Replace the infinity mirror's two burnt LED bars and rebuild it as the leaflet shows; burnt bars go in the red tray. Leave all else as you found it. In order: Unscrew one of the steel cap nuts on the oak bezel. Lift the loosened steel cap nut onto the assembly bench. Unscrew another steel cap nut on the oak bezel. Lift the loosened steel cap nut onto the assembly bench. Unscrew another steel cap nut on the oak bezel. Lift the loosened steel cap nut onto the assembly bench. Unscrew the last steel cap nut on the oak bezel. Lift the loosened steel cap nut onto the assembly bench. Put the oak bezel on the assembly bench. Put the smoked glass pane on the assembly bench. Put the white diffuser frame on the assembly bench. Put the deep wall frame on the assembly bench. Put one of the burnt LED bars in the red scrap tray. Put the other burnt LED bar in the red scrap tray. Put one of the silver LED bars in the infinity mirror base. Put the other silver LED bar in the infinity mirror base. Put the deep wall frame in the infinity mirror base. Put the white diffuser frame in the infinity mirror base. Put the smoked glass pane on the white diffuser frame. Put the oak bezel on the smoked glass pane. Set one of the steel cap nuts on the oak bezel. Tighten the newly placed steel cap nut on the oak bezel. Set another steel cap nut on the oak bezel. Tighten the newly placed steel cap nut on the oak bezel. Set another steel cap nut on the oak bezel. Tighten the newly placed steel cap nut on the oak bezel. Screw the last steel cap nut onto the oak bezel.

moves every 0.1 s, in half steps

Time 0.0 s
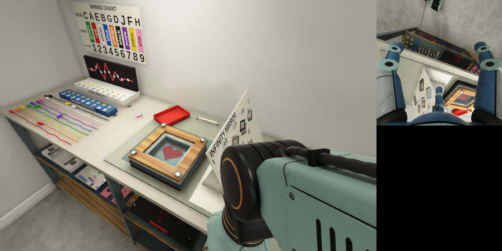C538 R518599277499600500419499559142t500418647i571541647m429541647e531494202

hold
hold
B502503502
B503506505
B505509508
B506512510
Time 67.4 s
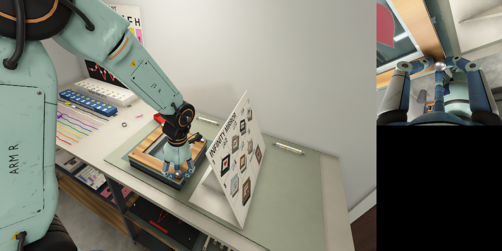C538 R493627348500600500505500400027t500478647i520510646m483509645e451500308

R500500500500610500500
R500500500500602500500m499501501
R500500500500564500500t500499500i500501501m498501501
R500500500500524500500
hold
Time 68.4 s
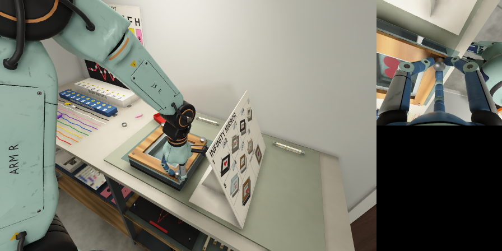C538 R493626348500600500440500420023t500480647i517510648m483510647e451500308

R500500500500450500500t500502499i497498498m502499499
R500500500500410500500t500508497i490494495m508495496
R500500500500392500500t500513495i484489492m514493493
R500500500500388500500t500517492i479485487m520490488
R499498502499388502500i480485488
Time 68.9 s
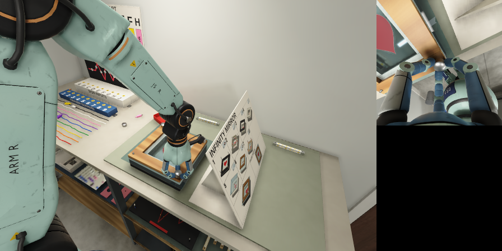C538 R493627348500600500513500401020t500482646i515511647m485508646e451500308

R499498502499386502500i481485488
R500498500500388500500t500515493m520491489
R499498502500388500500i481484488
R499498502499388502500
R499498502499388502500
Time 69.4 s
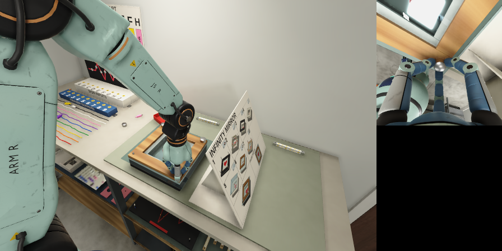C538 R493627348500600499593500463020t500483646i516511647m485508646e451500308

R499498502501388502500
R499498502501388502500
R499498502500388500500
R498498501500388500500i482483488m521492488
R498498501499390502500
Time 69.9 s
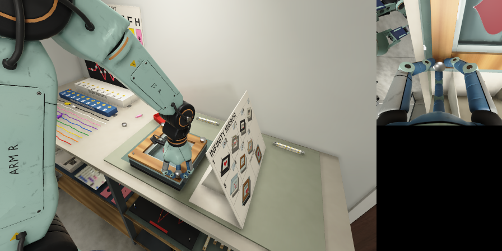C538 R493626348500600500578500562020t500482646i515511647m484508647e451500308

R498498501499388502500
R498498501499388502500
R498498501499388502500
R498498501499388502500
R496498501500390500500
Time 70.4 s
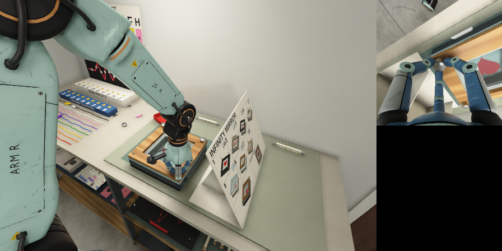C538 R493626348500600500484500599020t500482647i516510647m485508646e451500308

R496498501500390500500
R496498501499386502500i482484488m521493489
R496498499499388502500
R496498499499390502500
R496498499500388500500
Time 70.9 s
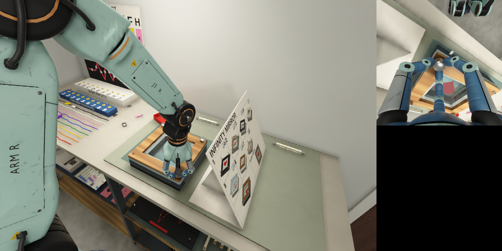C538 R493626348500600500407500535020t500481647i516509647m486508646e451500308

R499498498500388500500
R499498498499388502500
R499498498499396502500
R501498498500434500500
R500498500500478500500
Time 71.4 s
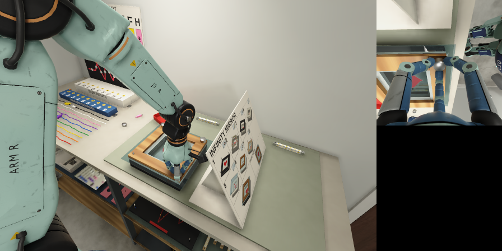C538 R493626348500600500415500448020t500482647i517509647m486508646e451500308

hold
Rt500514493i483487490m516495492
Rt500512495i486489492m513496494
hold
R501498498i485488491
hold
R501498498t500513494i484488490m514494493
Rt500514493i482487489m516493491
Rt500516492i480486488m517492490
Ri480486487m518492489
Rt500508496i489492494m510496495
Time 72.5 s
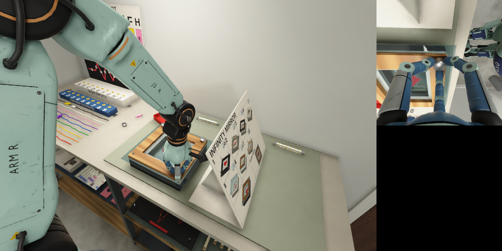C538 R493626348500600500415500447020t500482647i517509647m486509646e451500308

R501498498500504500500t500499500i500499500m500500501
R501498498500530500500t500498500i502501500m498501500
R501498498500572500500t500496500i504502500m497502500
R500500500499602498500m497502499
R500500500499610498500
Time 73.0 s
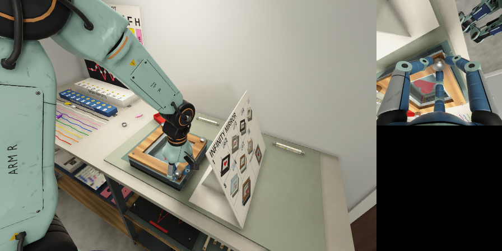C538 R493626348500600500400500501029t500477647i521511647m482511647e451500308

R500500500500612500500m498501500
R500500500500614500500
R500500500501612498500i499501499
R500500500501612498500m499500500
R500500500500612500500
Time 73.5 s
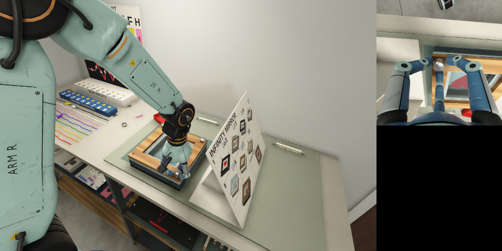C538 R493626348500600500452500588030t500477647i520512647m481512647e451500308

R500500500500612500500
R500500500501612498500
R500500500501612498500
R500500500500612500500
R500500500500612500500
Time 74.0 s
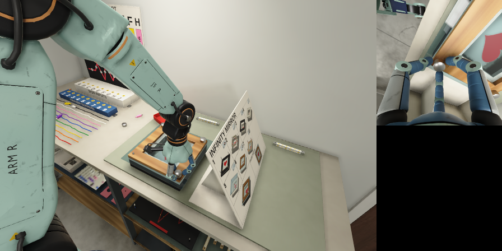C538 R493626348500600500553500585030t500477647i520512647m480512647e451500308

R500500500501612498500
R500500500501612498500
R500500500501612498500
R500500500500612500500
R499500502500612500500
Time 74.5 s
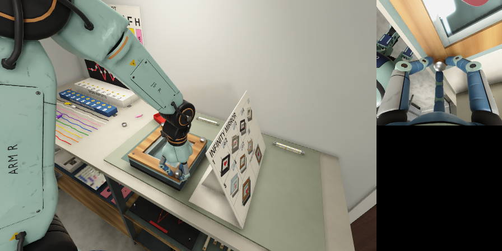C538 R493626348500600500600500496030t500477647i520512647m480512647e451500308

R500500500501612498500
R500500500501612498500
R500500500501612498500
R500500500501610498500
R500500500501612498500
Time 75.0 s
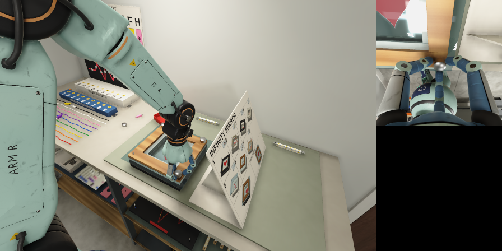C538 R493626348500600500546500411030t500477647i520512647m480512647e451500308

R500500500500612500500
R500500500500612500500
R500500500501612498500
R500500500501612498500
R500500500500588500500
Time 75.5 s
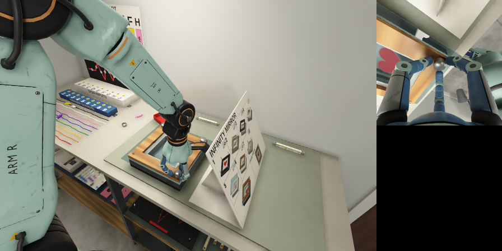C538 R493626348500600500447500415030t500477647i520512647m480512647e451500308

R500500500500540500500
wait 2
R500500500500500500500
hold
Rt500506500i496498500m504497500
R500500500498498499500
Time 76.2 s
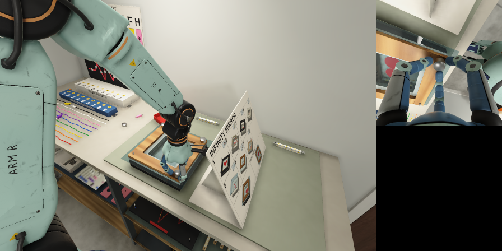C538 R493626348500600500439500421029t500478647i520511647m481511647e451500308

R500500500498496499500t500506500i496497500m504497500
R498500499500496500500t500501499i496497500m505497500
R498500499502472501500t500505498i496497498m505497498
R500500500500428500500t500511495i488493494m511494494
R500500500499398502500t500517492i482489489m517491489
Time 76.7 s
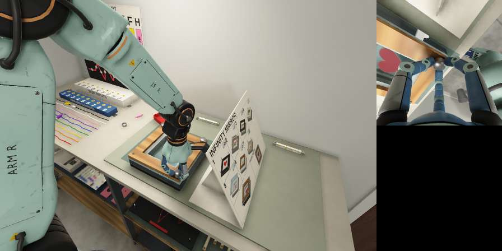C538 R493626348500600500462500408021t500481647i517510647m484508647e451500308

R500500500499388502500t500517492i482488489m519491489
R500500500500388500500m518491489
R500500500500388500500
R500500500499388502500
R500500500499390502500
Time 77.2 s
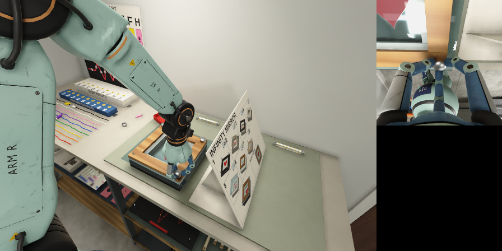C538 R493626348500600500562500421020t500483646i516511646m485508646e451500308

R500500500499388502500
R499500502499386502500
R499500502499388502500
R499500502499388502500t500515493i483486489m519491489
R499500502499388502500
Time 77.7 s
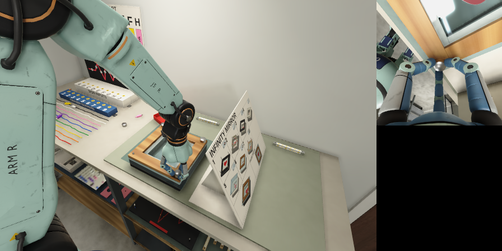C538 R493626348500600500599500514020t500483646i515511646m484508646e451500308

R499498502499388502500
R499498502499386502500
R499500502499388502500
R498500501499388502500
R498500501499388502500
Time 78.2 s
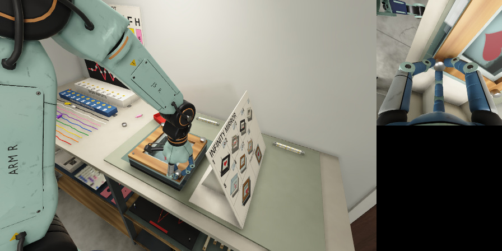C538 R493626348500600500536500593020t500483647i515510646m484508646e451500308

R498500501499388502500
R498500501500388500500i485486490m520492489
R498500501500388500500
R498500501499390502500
R498500499499388502500
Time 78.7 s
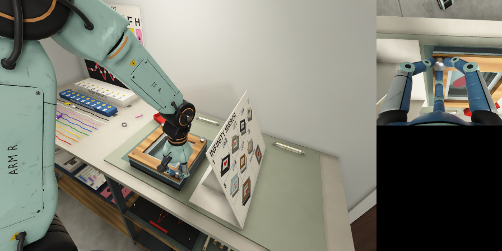C538 R493626348500600500437500578020t500482647i516509646m485508646e451500308

R496500499499386502500
R496500499499386502500
R498500499500388500500
R498500499500388500500
R498500499499388502500
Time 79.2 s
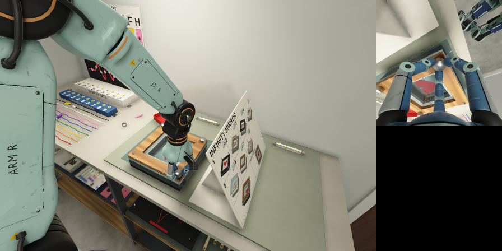C538 R493626348500600500401500484020t500482647i516509646m485508646e451500308

R499500498499412502500
R499500498500458500500
R499500498500490500500
hold
hold
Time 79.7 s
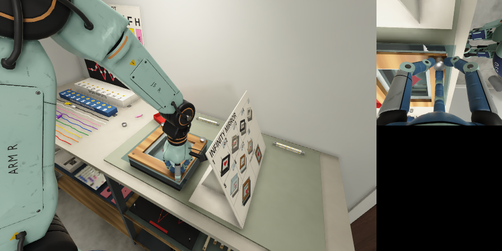C538 R493626348500600500416500446020t500482647i517509646m485509646e451500308

R499500498500504500500t500508496i491493495m510496495
R499500498500514500500t500499500i499500500m501500500
R501500498500550500500t500498500i502501500m498501500
R501500498500588500500t500497500i503502500m496502500
R500500500500604500500
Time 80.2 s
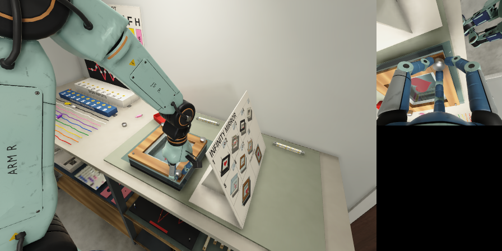C538 R493626348500600500401500489026t500478647i519510646m482510646e451500307

R500500500501608498500t500498500i501501500
R500500500501608498500
R500500500500608500500
R500500500500606500500t500500499m499501500
R500500500500606500500
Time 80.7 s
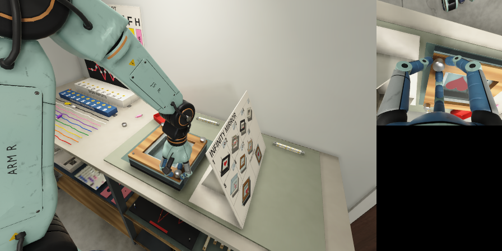C538 R493626348500600500438500579029t500477647i520511646m481511646e451500307

R500500500500606500500
R500500500500606500500i500501500
R500500500500608500500
R500500500499608498500
R500500500499606498500
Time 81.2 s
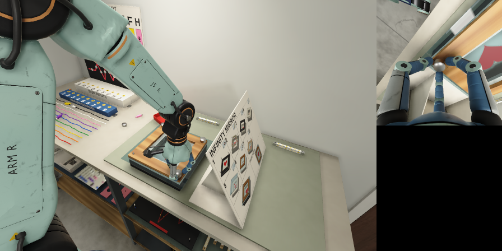C538 R493626348500600499533500594030t500477646i520512646m480512646e451500307

R499500502500600500500
R500500500502564501500
hold
R500500500
hold
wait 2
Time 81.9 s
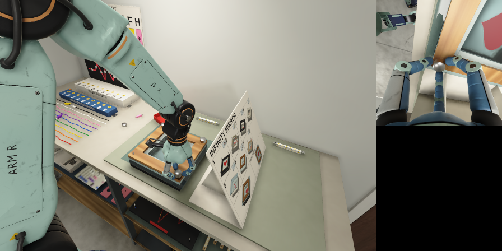C538 R493626348500600500566500575030t500477646i520512646m480512646e451500307

hold
R500502500
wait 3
Rt500504500i496497500m504498500
R500500500500498500500
R500500500500496500500t500504500m504498500
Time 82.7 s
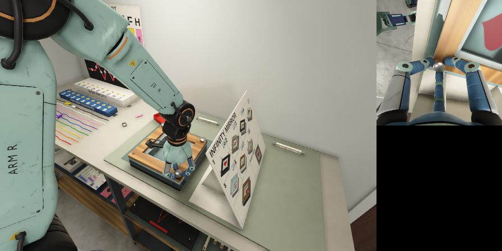C538 R493626348500600500565500576025t500480646i517510647m482511647e451500308

R500500500500488500500t500504500i496498500m499500500
R500500500500452500500t500502499i496498498m504497498
R500500500500414500500t500508496i489494494m512493494
R500500500499398502500t500512493i484490490m519490490
R500500500499394502500t500514493i483489489m520490489
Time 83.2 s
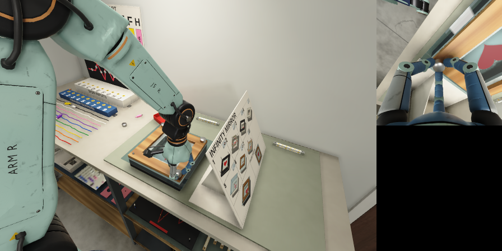C538 R493626348500600500516500599021t500482646i515509646m483509646e451500308

R500498500500392500500i484489490
R500498500500394500500m519491490
R499498502500392500500
R499498502500392500500m519492490
R499498502499394502500
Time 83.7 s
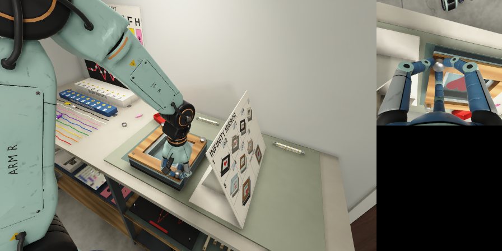C538 R493626348500600500425500566020t500482646i515509646m484509646e451500308

R499498502499394502500
R499498502500394500500
R498498501500392500500
R498500499500392500500
R500500500499400502500i482491490m516490491
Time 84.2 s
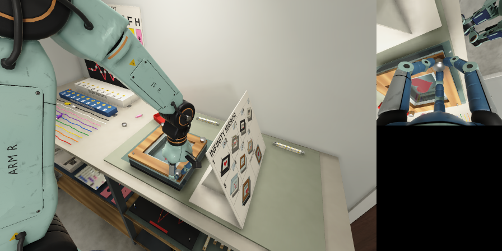C538 R493626348500600500404500472020t500482646i516508646m485510646e451500308

R500496500499438502500
R499492502500478500500
Rt500512495i485492492m513492493
R498498499500500500500t500510496i488494494m511493494
hold
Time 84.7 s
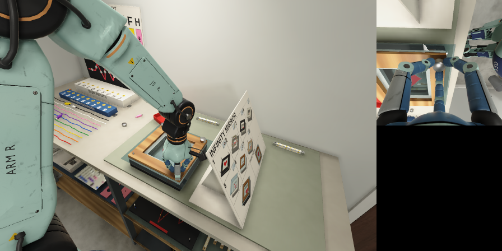C538 R493625348500600500416500446020t500481646i516508646m484509646e450500307

hold
R496480505500510500500
R490464514500520500500
R473468542500534500500
R454484570500550500500
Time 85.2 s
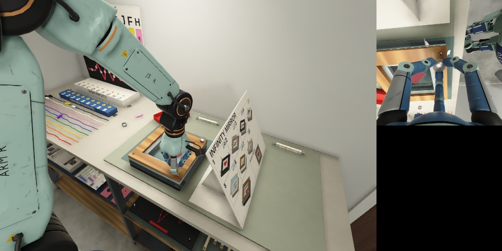C538 R490620352500600500409500459020t500481646i516508646m484509646e447499305

R447494589501562498500t500511495i487493494m512493494
R446500592501568498500t500513494i485492492m514492492
R445500594502576501500t500514493i483490491m516491491
R447500595502584501500t500514493i482490490m517490491
R449500595502592501500
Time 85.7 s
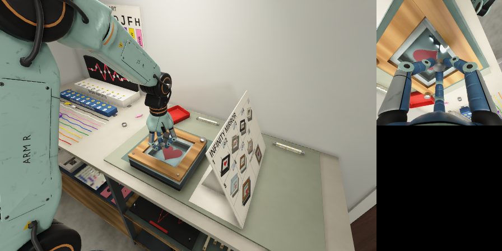C538 R475619377501600499403501525020t500482646i516508646m484510646e446503316

R448500597502594501500
R446504597502596499500
R447510595502594499500
R447516595504592501500
R448524593504588501500
